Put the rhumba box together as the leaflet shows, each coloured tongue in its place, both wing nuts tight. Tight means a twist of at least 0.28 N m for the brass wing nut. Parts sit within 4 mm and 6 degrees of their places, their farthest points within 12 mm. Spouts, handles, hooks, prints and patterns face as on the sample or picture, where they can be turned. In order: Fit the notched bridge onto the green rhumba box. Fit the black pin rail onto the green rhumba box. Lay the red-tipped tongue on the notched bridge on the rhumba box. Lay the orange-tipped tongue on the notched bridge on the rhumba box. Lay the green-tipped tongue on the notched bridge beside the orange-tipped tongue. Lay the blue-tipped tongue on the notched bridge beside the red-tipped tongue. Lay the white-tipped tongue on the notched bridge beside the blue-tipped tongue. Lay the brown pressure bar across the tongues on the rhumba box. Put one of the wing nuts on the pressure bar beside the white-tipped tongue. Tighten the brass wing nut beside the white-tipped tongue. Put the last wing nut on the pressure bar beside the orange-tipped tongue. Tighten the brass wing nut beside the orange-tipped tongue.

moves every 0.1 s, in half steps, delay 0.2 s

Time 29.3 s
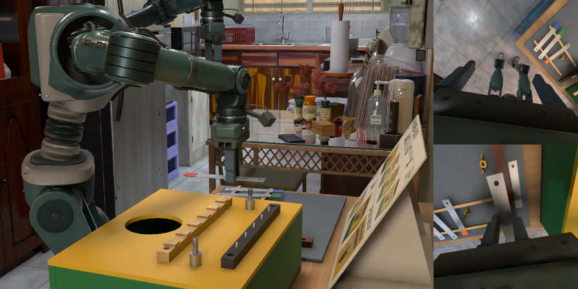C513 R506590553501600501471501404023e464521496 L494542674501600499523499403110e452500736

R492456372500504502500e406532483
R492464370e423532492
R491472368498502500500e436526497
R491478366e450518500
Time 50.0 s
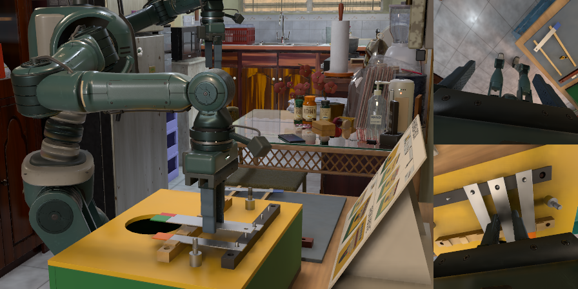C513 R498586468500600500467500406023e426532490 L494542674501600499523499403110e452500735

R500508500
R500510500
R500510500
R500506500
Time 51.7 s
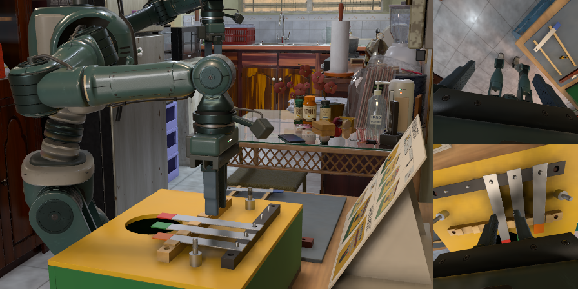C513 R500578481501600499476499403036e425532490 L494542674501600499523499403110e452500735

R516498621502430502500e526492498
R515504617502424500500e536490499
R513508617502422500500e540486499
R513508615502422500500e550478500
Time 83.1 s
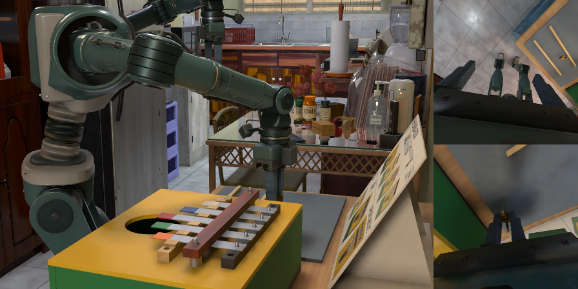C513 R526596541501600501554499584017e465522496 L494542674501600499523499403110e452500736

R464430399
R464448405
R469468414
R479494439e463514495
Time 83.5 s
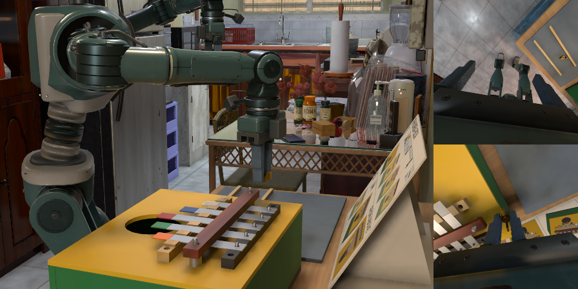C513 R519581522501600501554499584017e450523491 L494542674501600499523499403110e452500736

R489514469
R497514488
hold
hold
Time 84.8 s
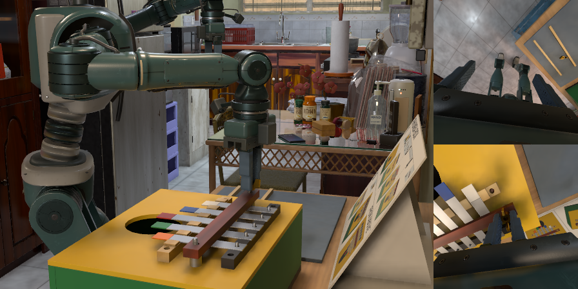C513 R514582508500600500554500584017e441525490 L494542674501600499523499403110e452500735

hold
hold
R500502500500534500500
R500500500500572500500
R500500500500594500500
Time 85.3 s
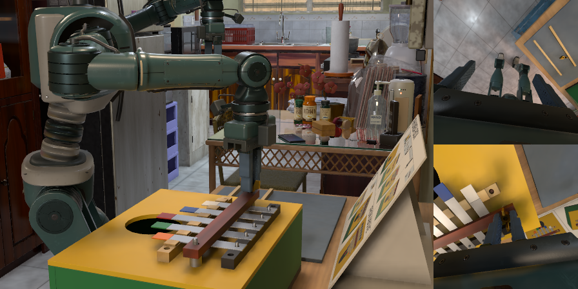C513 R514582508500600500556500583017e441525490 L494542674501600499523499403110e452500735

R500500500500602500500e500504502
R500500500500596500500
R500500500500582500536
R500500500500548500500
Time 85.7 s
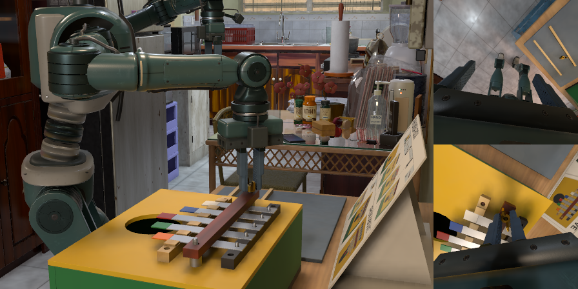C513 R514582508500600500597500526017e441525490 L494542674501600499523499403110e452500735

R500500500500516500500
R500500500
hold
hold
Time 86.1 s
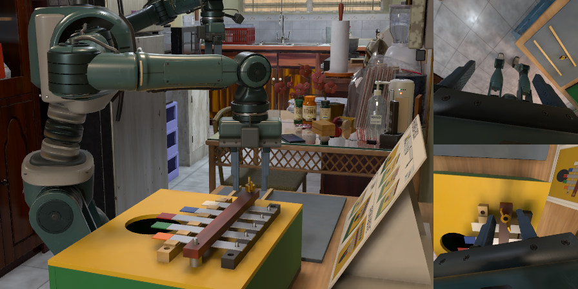C513 R514582508500600500600500495049e441525490 L494542674501600499523499403110e452500735

R498498498
R489490487
R476480476
R466486471500496500500e464516499
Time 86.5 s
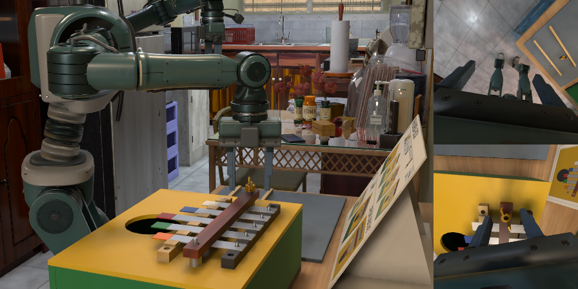C513 R513582507500600500600500496053e441525490 L494542674501600499523499403110e452500735

R460496473500494500500
R459500495500492500500
R459502519500492502500
R475500542500494502500
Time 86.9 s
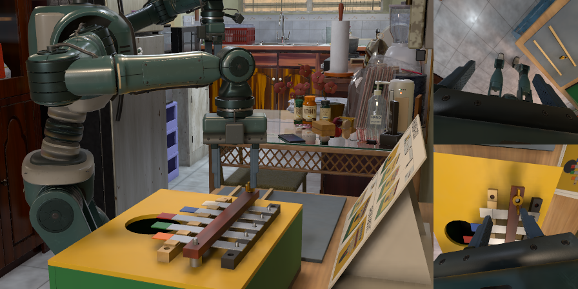C513 R506579502501600500600499499053e433528489 L494542674501600499523499403110e452500736

R494500553500494500500
R516500549500492500500
R535500533500492500500
R543500505500494500500
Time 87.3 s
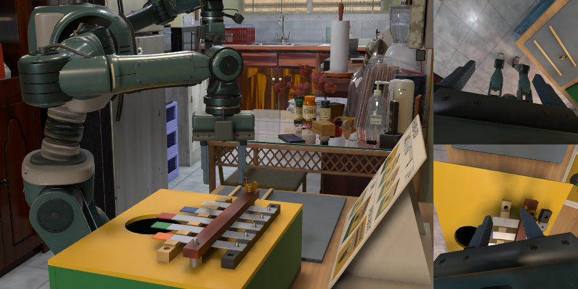C513 R503579512501600500600500505053e432527489 L494542674501600499523499403110e452500736

R542500477500494500500
R528502454500492500500
R509502443500492500500e494508500
R486500447500494500500
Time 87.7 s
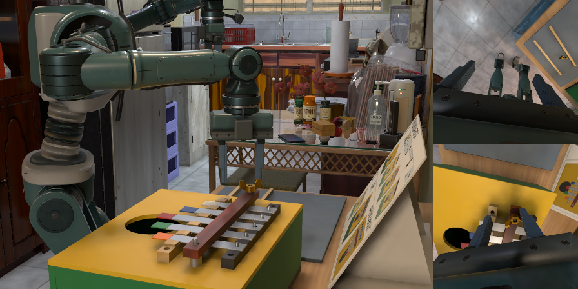C513 R510579510500600500600500510053e438526489 L494542674501600499523499403110e452500736

R467500463500494500500
R457500491500494500500
R457500519500494500500
R471500540500492500500
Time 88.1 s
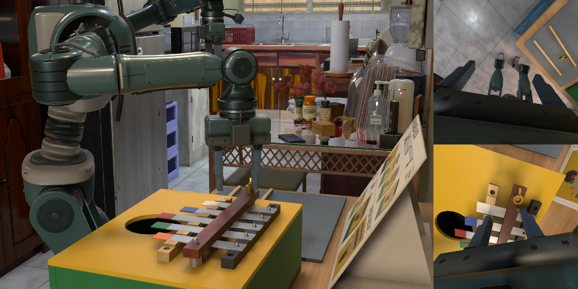C513 R506580501500600500599500515053e434527489 L494542674501600499523499403110e452500736

R488502553500492500500
R512500551500494502500
R531500536500494502500
R543500507500492500500
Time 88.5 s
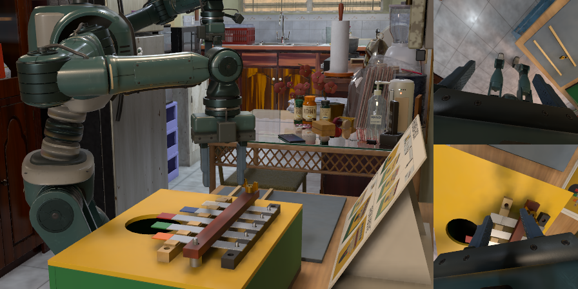C513 R502580511500600499598500520053e431527489 L494542674501600499523499403110e452500736

R545500480502492498500
R533500457502494500500e514500501
R515500443500494500500e498508500
R492502446498492500500
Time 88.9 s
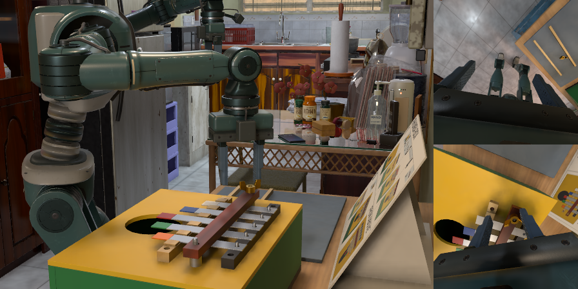C513 R511580508500600500597500526053e438526489 L494542674501600499523499403110e452500736

R471502462500492500500
R459500489500494500500
R459498511500494500500
R479486510
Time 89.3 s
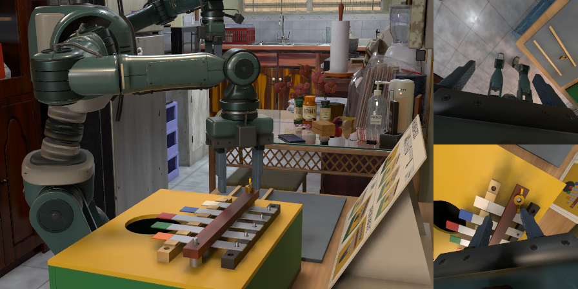C513 R507580500500600500595500531053e435527489 L494542674501600499523499403110e452500736

R506474504
R546480518
R571494536
R549508534
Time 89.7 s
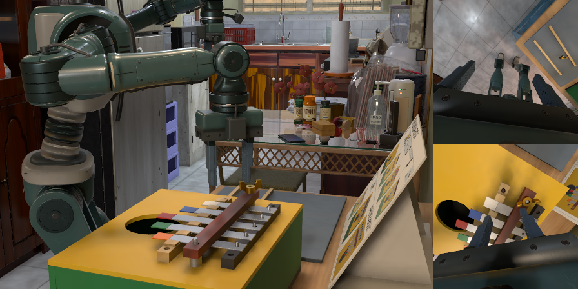C513 R508576503500600500595500533053e434527489 L494541674501600499523499403110e452500736

R514516521
R497524508
R496526502
R500516500
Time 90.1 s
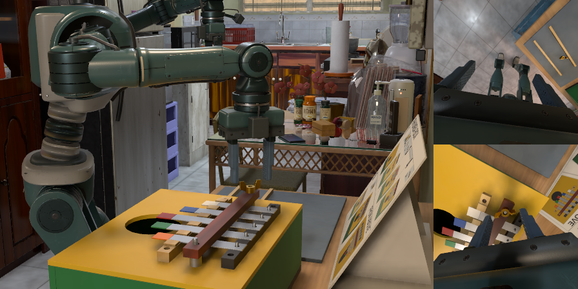C513 R514579508500600500595500533053e441525490 L494542674501600499523499403110e452500736

hold
hold
R500500500500500500477
hold
hold
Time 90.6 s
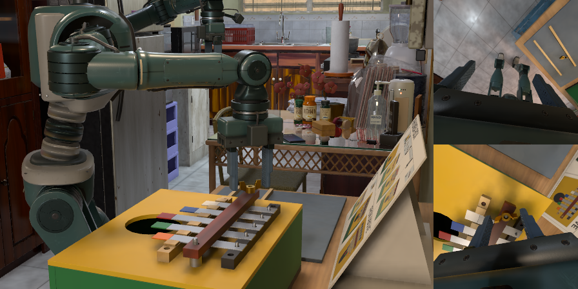C513 R514581508500600500595500533053e441525490 L494542674501600499523499403110e452500736

hold
hold
hold
R500500500500504500500
R500500500500530500500
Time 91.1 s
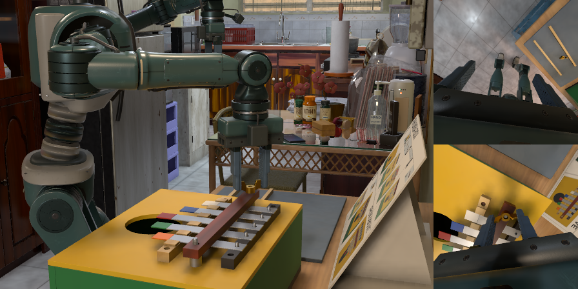C513 R514581508500600500595500533040e441525490 L494542674501600499523499403110e452500736

R500500500500556500500
R500500500498568500500e500508502
R500500500498570500500
R500500500500570500500
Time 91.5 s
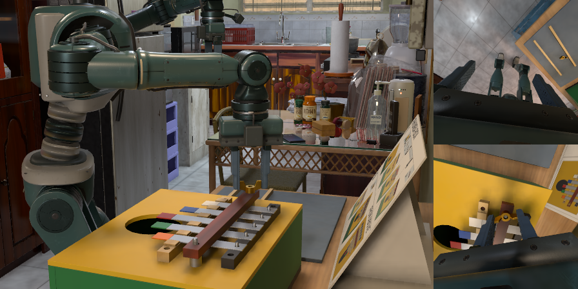C513 R514581508500600500600500497040e441525490 L494542674501600499523499403110e452500736

R500500500500570500500
R500500500500568500500
R500500500500568500500
R500500500500570500500
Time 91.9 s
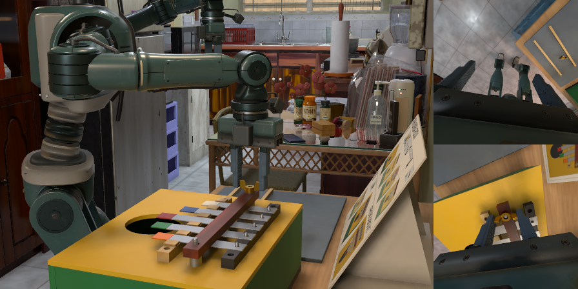C513 R514582508500600500588500453040e441525490 L494542674501600499523499403110e452500736

R500500500500570500500
R500500500500570500500
R500500500500570500500e500506502
R500498500500570500500
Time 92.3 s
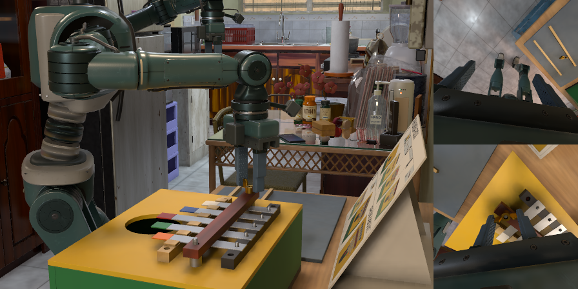C513 R514582508500600500552500414040e441525490 L494542674501600499523499403110e452500736

R500498500500570500500
R500498500500570500500
R500498500500570500500
R500498500500570500500
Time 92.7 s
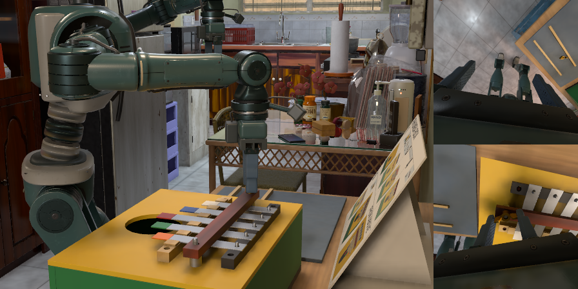C513 R514582508500600500500500400040e441525490 L494542674501600499523499403110e452500736

R500498500500570500500
R500498500500568500500e500508502
R500498500500566500500
R500500500500480500500
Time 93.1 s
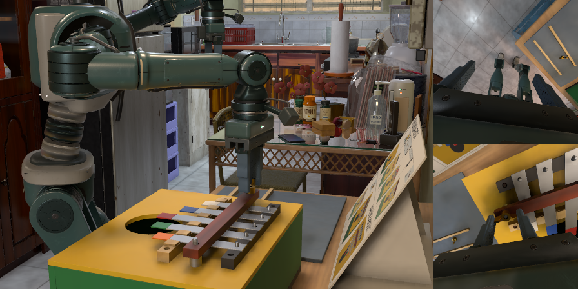C513 R514582508500600500450500414040e441525490 L494542674501600499523499403110e452500736

hold
hold
hold
hold
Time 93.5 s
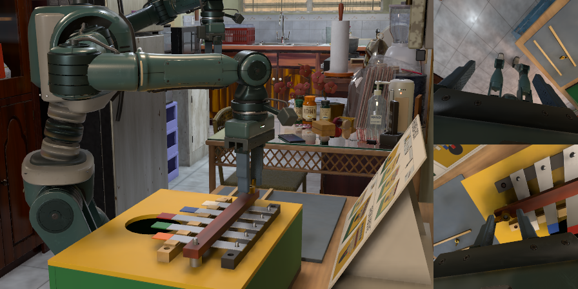C513 R514582508500600500451500413040e441525490 L494542674501600499523499403110e452500736

R500500500500514500500
R500500500500528500500
R500500500500530500500
R500500500500524500500
R500500500500514500500
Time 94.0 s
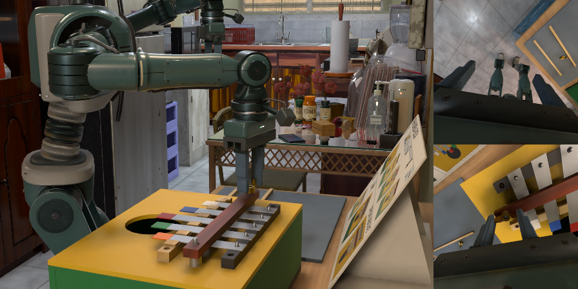C513 R514582508500600500443500418040e441525490 L494542674501600499523499403110e452500736

hold
hold
R500500500500504500510
R500500500500504500509
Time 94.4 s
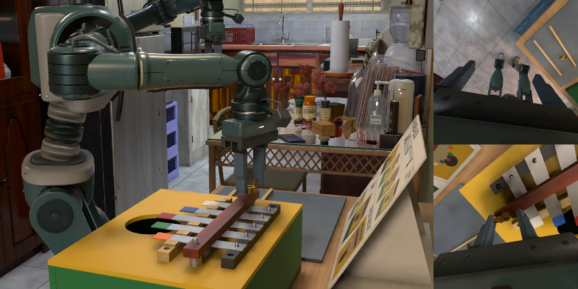C513 R514582508500600500436500423040e441525490 L494542674501600499523499403110e452500736

hold
hold
R500492502
R500476504
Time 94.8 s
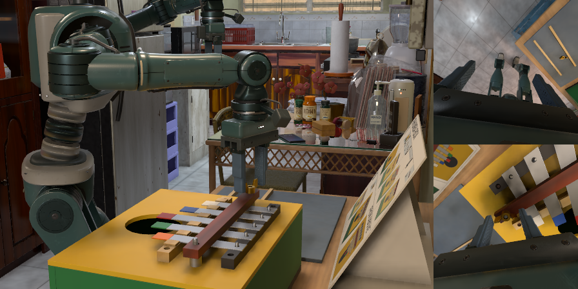C513 R514582508500600500435500424049e441525490 L494542674501600499523499403110e452500736

R500470520
R498480548500502500500
R498498576500504500474
R498520600500506500500
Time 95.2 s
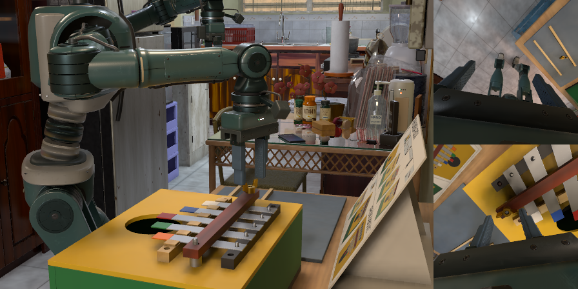C513 R514577511500600500434500425049e443525490 L494542674501600499523499403110e452500736

R497536615500508500500
R495542617500510500500
R495546617502512500500
R497550615502512500500
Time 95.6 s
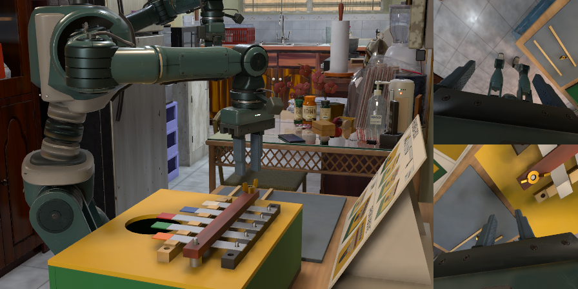C513 R513582534501600499430500428026e454522492 L494542674501600499523499403110e452500735

R497552611500512502500e590494543
R497554611500512500500e594498551
R497556613502512500500e593504563
R497558611502512500500e590510573
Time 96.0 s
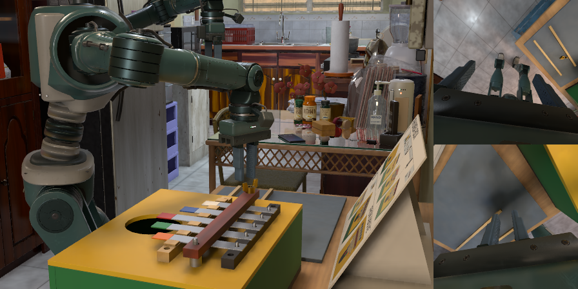C513 R513592556500600500425500434023e468521498 L494541674501600499523499403110e452499736

R498556602500510500500
R497556593500508500500
R498546572
R500534548
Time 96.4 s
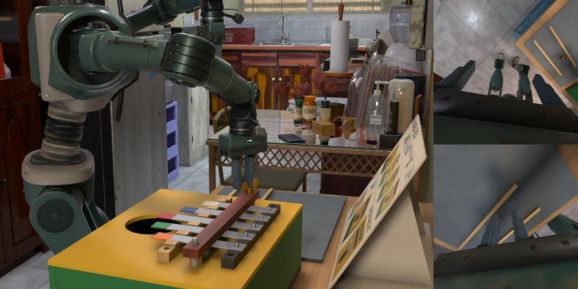C513 R512604580499600500420499440023e489524514 L494542674501600499523499403110e452500736

R500522524
hold
hold
hold
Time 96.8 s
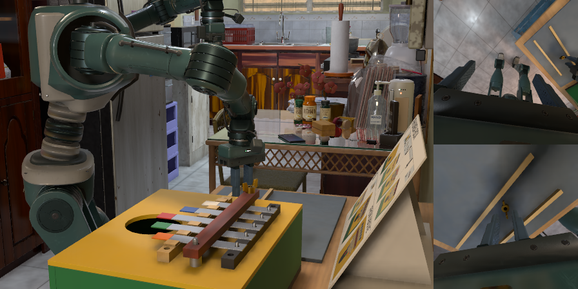C513 R512613592499600500419499442023e497529525 L494542674501600499523499403110e452500736

hold
R500522500
R500546500502502500500
R500550500
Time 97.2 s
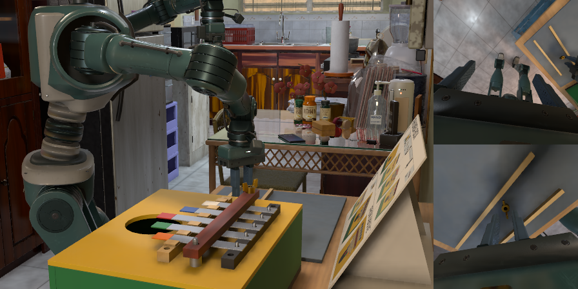C513 R512613592499600500419500442023e496529525 L494542674501600499523499403110e452500736

R500542500
R500524500
hold
hold
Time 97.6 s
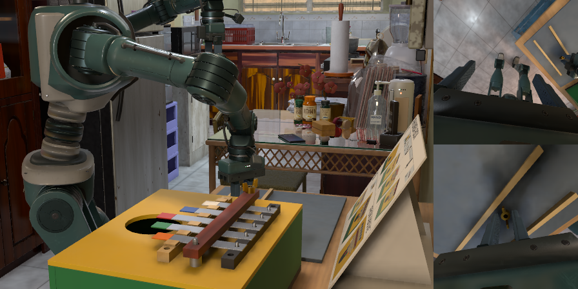C513 R512623592499600501418500443023e497534527 L494542674501600499523499403110e452500736

R500500500500500500486
hold
hold
hold
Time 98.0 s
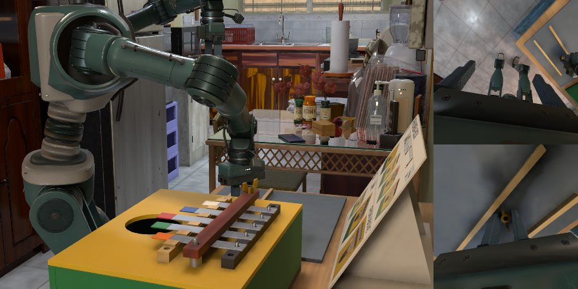C513 R512624592499600501418500443018e497534527 L494542674501600499523499403110e452500736

hold
R500500500500500500492
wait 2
R500480500e502484498
R500454496
R498428478
R494412456
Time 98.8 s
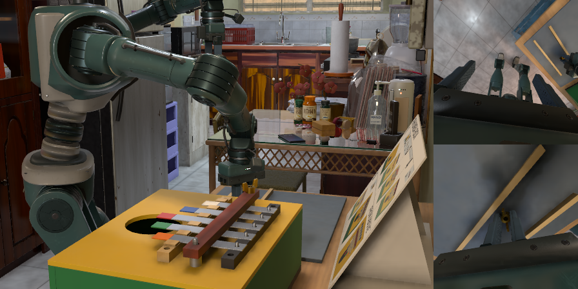C513 R512622592499600501418500443017e497533526 L494542674501600499523499403110e452500736

R490412427
R486420403
R485432391
R485444383
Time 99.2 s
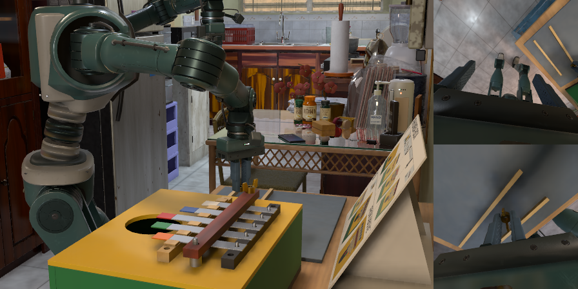C513 R511604582500600501418501443017e489524514 L494542674501600499523499403110e452500736

R484450377498500500500
R484456377
R484460375
R484466373
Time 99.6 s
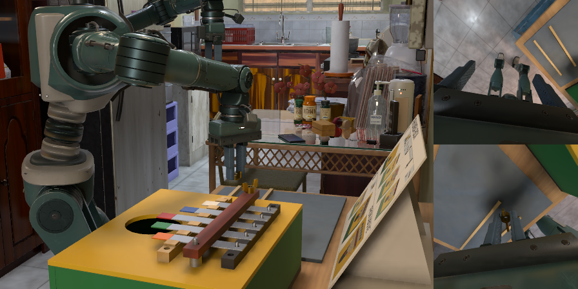C513 R506589554501600501418501443017e458522493 L494542674501600499523499403110e452500736

R484470371e396520482
R483472369e411524491
R484474371e428522498
R484476371
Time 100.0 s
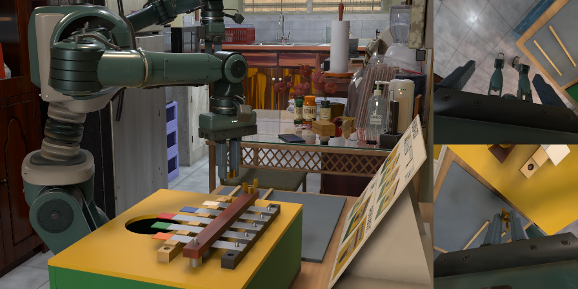C513 R503582529501600500418501443017e439525489 L494542674501600499523499403110e452500736

R483478369
R483482369
R485484369e482502501
R485488367e496502500
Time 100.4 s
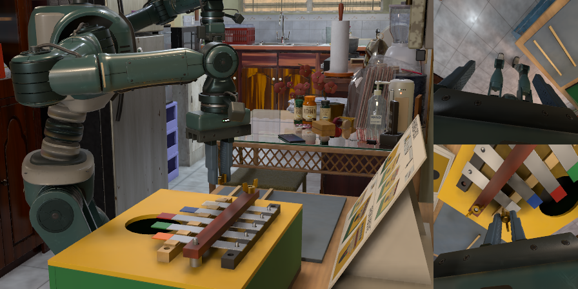C513 R499577501500600501418501443017e425528489 L494542674501600499523499403110e452500736

R485492367e506500500
R485496369e518498499
R486504377
R489512391
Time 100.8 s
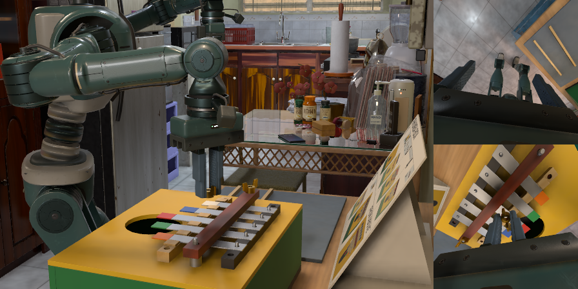C513 R495574472500600501418501443017e423528490 L494542674501600499523499403110e452500736

R494520424
R499526458
R501518482
hold
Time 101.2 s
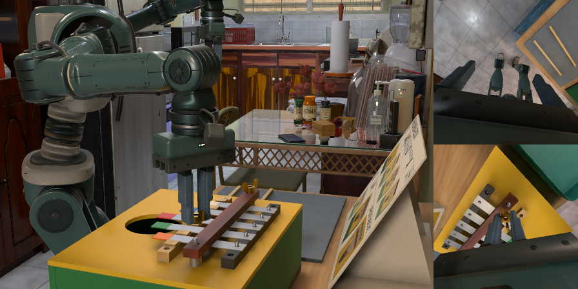C513 R492577448500600501418500443017e430526489 L494542674501600499523499403110e452500736

hold
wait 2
R500502500
R500506500
R500510500
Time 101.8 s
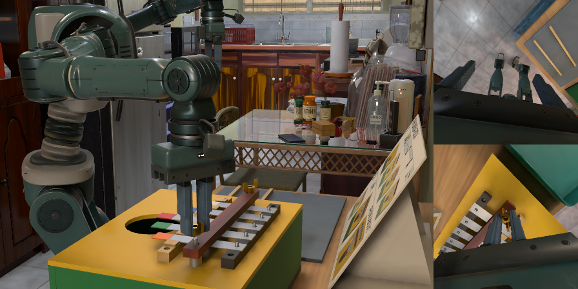C513 R492579447500600500418500443017e430526489 L494542674501600499523499403110e452500736

R500510500
R500510500
R500510500
R500508500
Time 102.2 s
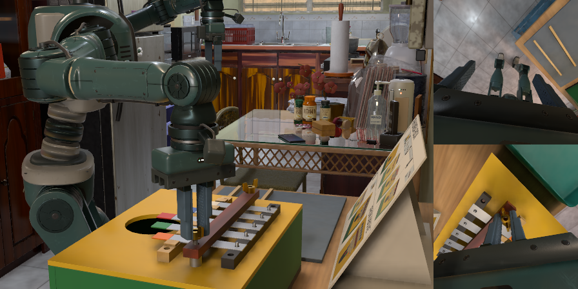C513 R492581447500600500418500443017e430526489 L494542674501600499523499403110e452500736

hold
hold
R500500500500534500500e496508502
R500500500500572500500
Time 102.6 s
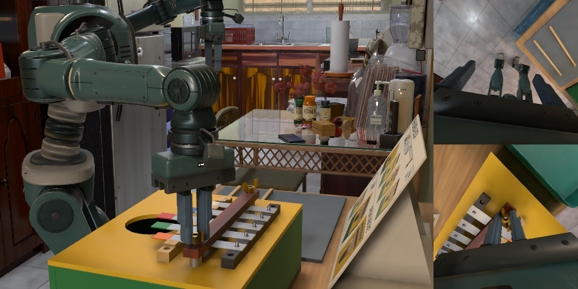C513 R492582447500600500418500443017e430526489 L494542674501600499523499403110e452500736

R500500500500592500500
R500500500500602500500e500500500
R500500500500596500500
R500500500500580500536
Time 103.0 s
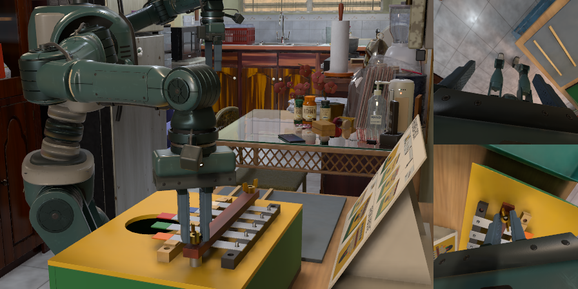C513 R492582447500600500401500484017e430527489 L494542674501600499523499403110e452500736

R500500500500548500500
hold
R500500500500502500500
hold
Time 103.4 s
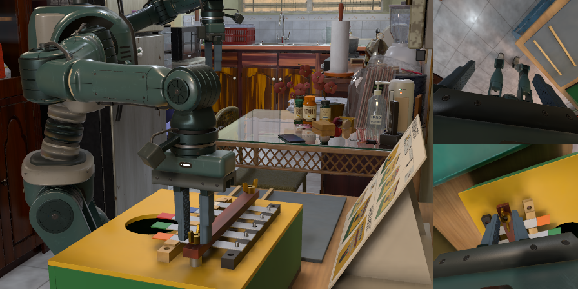C513 R492582447500600500409500542033e430527489 L494542674501600499523499403110e452500736

hold
R498498500
R485488493e492510501
R469480484500498500500
